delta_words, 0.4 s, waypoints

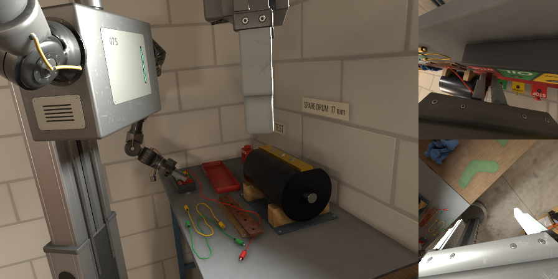R 46 43 268, 0 100 0, -21 0 -98, 110. L -163 519 1251, 83 53 -19, 22 0 98, 13. Base. Camera 577, -2 26 96, 100 9 0

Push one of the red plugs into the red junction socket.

R near 1 L left 1 tipaway 0 open 19 B500500500
